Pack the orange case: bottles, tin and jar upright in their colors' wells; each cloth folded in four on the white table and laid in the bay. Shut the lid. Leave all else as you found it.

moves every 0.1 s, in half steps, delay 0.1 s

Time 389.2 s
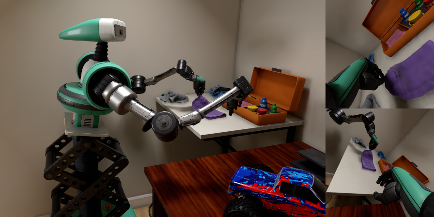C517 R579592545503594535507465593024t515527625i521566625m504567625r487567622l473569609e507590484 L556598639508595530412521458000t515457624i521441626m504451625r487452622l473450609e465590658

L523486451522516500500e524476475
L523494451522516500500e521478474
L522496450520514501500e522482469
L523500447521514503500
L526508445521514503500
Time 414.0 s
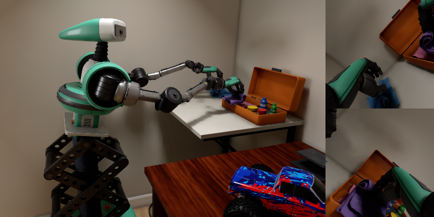C517 R611593638566571526564429529002t512533625i522550625m503550628r487547622l473549609e511583551 L592590688551584519415552497028t515475624i521432625m504432625r487431622l472429609e466581662

hold
R500500500502500499500
hold
hold
hold
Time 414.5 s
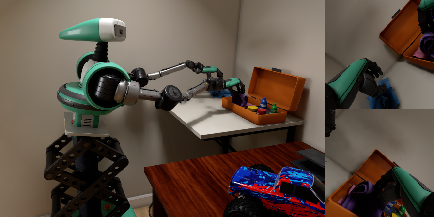C517 R612593638566570527564429529002t512533625i522550625m503550628r487547622l473549609e511581552 L592590688551584519415552497028t515475624i521432625m504432625r487431622l472429609e466580662

R499496498 L499496498
R499494498e507508496 L499494498e498504508
Re512520492 Le502514513
Re518532491 L498498501e504526514
R501496502e520538490 L501496502e507534514
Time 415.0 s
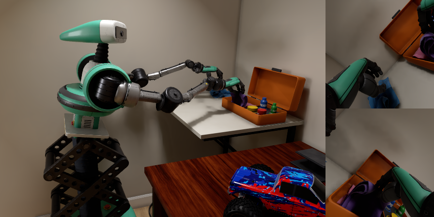C517 R612593638566570527564429529002t512533625i522550625m503550628r487547622l473549609e513585550 L591590688551584519415552497028t515475624i521432625m504432625r487431622l472429609e467583664

Re522540490 Le508536516
R498496501e522540493 L500496500e508536516
R498496501e520536494 L500496500e510532515
R500498500e517530496 L499498498e508528512
R500500500e512522500 L499500498e505520508
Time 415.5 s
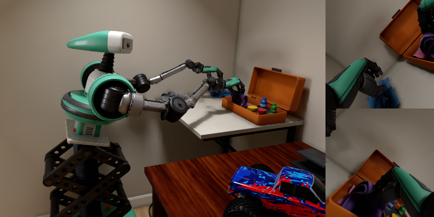C517 R612593638566570527564429529002t512533625i522550625m503550628r487547622l473549609e518596548 L592590688551584519415552497028t515475624i521432625m504432625r487431622l472429609e469592668

Re507510500 Le503510505
L498498501
hold
hold
hold
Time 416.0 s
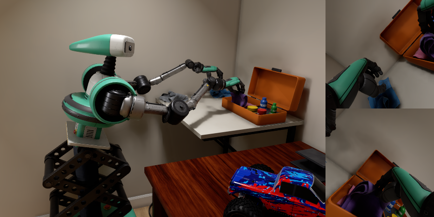C517 R612593638566570527564429529002t512533625i522550625m503550628r487547622l473549609e519597548 L592590688551584519415552497028t515475624i521432625m504432625r487431622l472429609e469593669

hold
hold
R498496501 L499496498
Re506508501 Le504510502
R499496498e513522498 L497496499e507520507
Re518532498 Le510530512
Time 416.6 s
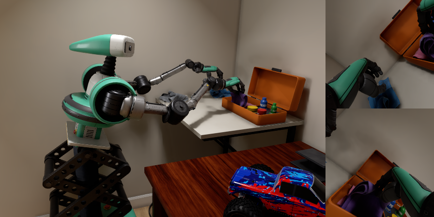C517 R612592638566570527564428529002t512533625i522550625m503550628r487547622l473549609e519597548 L592589688551584519415552497028t515475624i521432625m504432625r487431622l472429609e470594669

R503496501e519532500 Le512528511
Re518530502 L502496499e514528510
R498496501e517526501 L500498500e513524508
R497500499e513520501 L499500498e509518506
Re506510501 Le504508502
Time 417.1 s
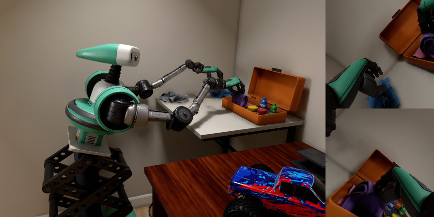C517 R612593638566570527564429529002t512533625i522550625m503550628r487547622l473549609e525607548 L592590689551584519415552497028t515475624i521432625m504432625r487431622l472429609e473603672

R497496499 L497498499
hold
L500502500
hold
hold
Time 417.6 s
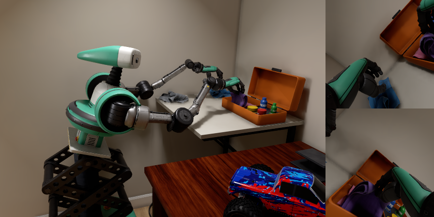C517 R612593638566570527564429529002t512533625i522550625m503550628r487547622l473549609e525607548 L592590688551584519415552497028t515475624i521432625m504432625r487431622l472429609e473602672

hold
hold
R504502502
R509504503
R512506504
R515510505502500499500
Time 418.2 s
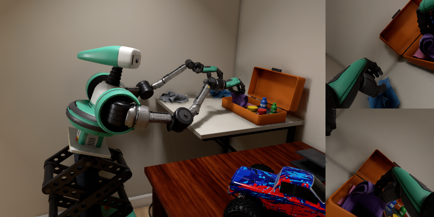C517 R613593638566570527564429529002t512533625i522550625m503550628r487547622l473549609e525606549 L592590688551584519415552497028t515475624i521432625m504432625r487431622l472429609e473602672

R522514507502500496500
R527518509502500496500
R527520511502500496500
R525522510502500496500
R523522509501500494500
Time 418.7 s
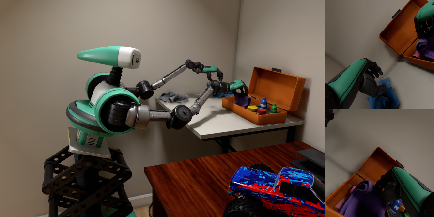C517 R619597641568568528562427528002t512533625i522550625m503550628r487547622l473549609e523604553 L592590688551584519415552497028t515475624i521432625m504432625r487431622l472429609e473603672

R523524506501500494500e497480517
R522526507502500496500i498492497e497476517
R522524505502500496500e492476524
R515522505502500496500e487482528
R509518503e484482527
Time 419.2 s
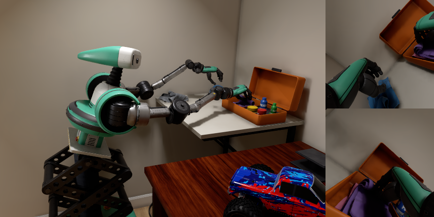C517 R626605643570565529559424527002t512533625i522550625m503550628r487547622l473549609e521599559 L592590688551584519415552497028t515475624i521432625m504432625r487431622l472429609e473603672

R506512501t504514496e488486522
R504508499e491490515
Re495494508
hold
hold
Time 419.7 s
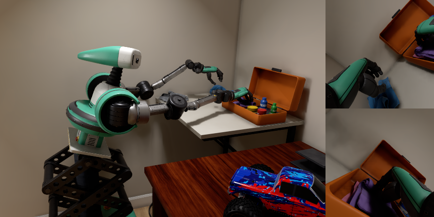C517 R628608644571564529559424527002t512533625i522550625m503550628r487547622l473549609e519596564 L592590688551584519415552497028t515475624i521432625m504432625r487431622l472429609e473603672

hold
R500500500499500498500m501493496
R500498500t503509497i499498499m501499497r500505500l498505501
R498494501t503500499i500509501m500511500r500510500l498513501
R499494498t503494500i500515501m500515499r499518500l499521501
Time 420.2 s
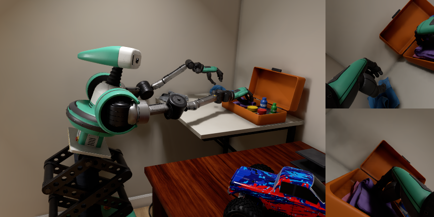C517 R628607644571564529558423527004t513534624i521552626m504554627r487551622l471554610e518595564 L592590688551584519415552497028t515475624i521432625m504432625r487431622l472429609e473603672

R499492498t502492500i500516499m500513499r500513500l501516500
R499492498m500509498r501508499l501508499
R500490500499500498500t500497500m500504499r501505500l501502499e503494493
R498492501i500501500m500501500e505492492
R499490498499498498500r500503500e505494492
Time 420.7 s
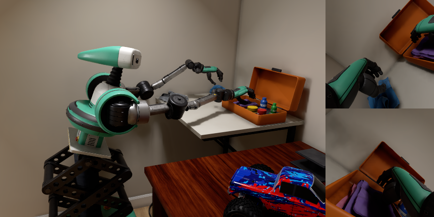C517 R627606644571564529558423528026t515526624i521568625m504568625r488566622l472569609e519595562 L592590688551584519415552497028t515475624i521432625m504432625r487431622l472429609e473603672

R499492498e503496493
R499494498
hold
hold
hold
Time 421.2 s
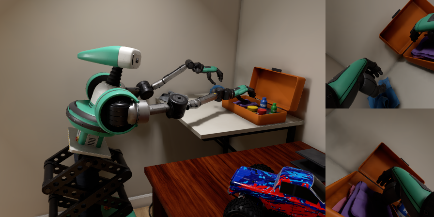C517 R627605644571564529557423528026t515526624i521567625m504567626r488568621l472569609e520594561 L592590688551584519415552497028t515475624i521432625m504432625r487431622l472429609e473603672

R496472498499498498500
R492450495497496499500e519480471
R492444491496496501500e520474465
R488448489494496502500
R483454485491494504500
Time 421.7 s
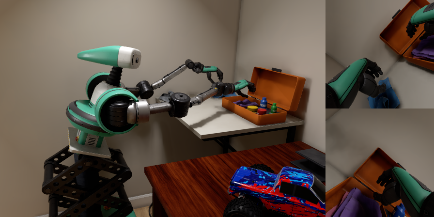C517 R625594643571565529556424532026t515526624i521567625m504567626r488568621l472569609e524590554 L592590688551584519415552497028t515475624i521432625m504432625r487431622l472429609e473603672

R478456481491494504500
R474462479491494504500
R474470479493494504500
R482480483495496503500
R491488489
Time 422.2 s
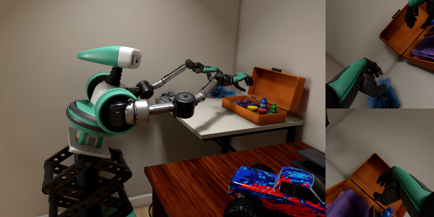C517 R619586637567569528556428541026t515526624i521567625m504567626r488568621l472569609e529587543 L592590688551584519415552497028t515475624i521432625m504432625r487431622l472429609e473603672

R495494496
hold
hold
hold
R497498495498498501500 L498500501504502502500t500499500r500501500l500501500
R495496492 L498504501508502505500t500495499i500502500m500501500
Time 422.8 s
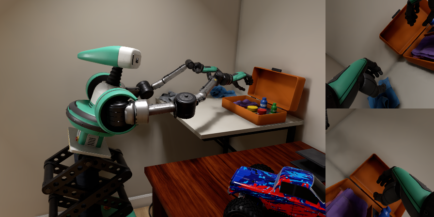C517 R618585637567569527557429542026t515526624i521567625m504567626r488568621l472569609e529587541 L592590689550584520414552498028t515474624i521432625m504432625r487432622l472429609e473602672

R492494484496496501500 L499506503510504505500t500499500i500499500m499500500
R488494482494494502500 L501508504513504508500t500496500i500502500m500501500
R484492475492492503500e508488461 L499512506518506512500t500502501i500500501
R480490470489490502500 L499518506522506515500
R480490465489488502500 L500520507522506515500i500499500
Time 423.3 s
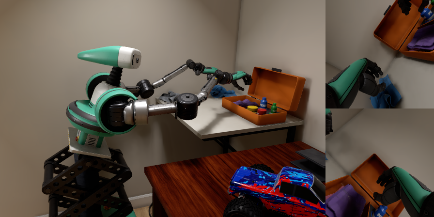C517 R615583631565572527554432550026t515526624i521567625m504567626r488568621l472569609e531585532 L591594690543585530410543508025t515473624i521433626m504433625r487432622l472430609e474600671

R480490465489488502500 L500518507522508515500
R481488467489490502500 L500518507523508514500
R479488468489490502500 L500520507524506515500
R479490468489490502500 L500518507523506516500
R480490465488490503500 L499518506522506515500
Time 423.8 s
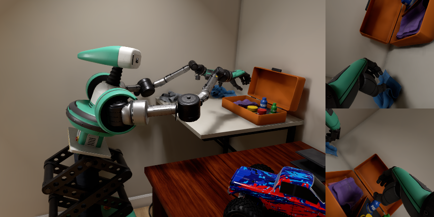C517 R610581622561575526550438561026t515526624i521567625m504567626r488568621l472569609e531583520 L591599693534583545406526521026t515473625i521432625m504433625r487432622l472430609e476597670

R478488467488490503500 L499520506522508515500
R479488468491490504500 L498520508522508515500
R482492473492490503500e495486467 L500516507519506511500
R487494480494492502500 L499512506515504509500
R491494487494496502500 L499508503510502508500
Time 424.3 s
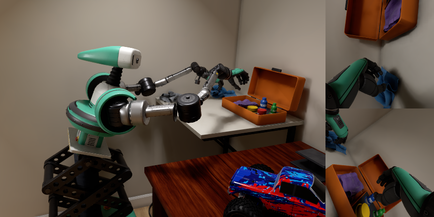C517 R605579614558578524545445570026t515526624i521567625m504567626r488568621l472569609e531580513 L591604695528577557405512530026t515473625i521432625m504433625r487432622l472430609e477596668

R495494492 L499504503506502506500
R497496495498498501500 L498502501
hold
hold
hold
